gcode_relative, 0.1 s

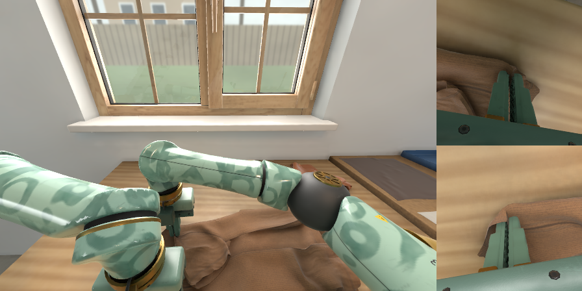R 525 112 798, 0 0 -100, 9 -100 0, 2. L 391 108 798, 0 0 -100, -6 100 0, 4. Base. Head 0 26. Camera 279 0 1160, 90 0 -44, 0 -100 0

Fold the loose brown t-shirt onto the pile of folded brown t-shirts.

T1 G91 G1 X0.7 Y-1.0 Z7.4 A0.0 B0.0 C-0.7 S0.0
T2 G91 G1 X-0.1 Y-1.0 Z8.0 A0.0 B0.0 C-0.9 S0.0
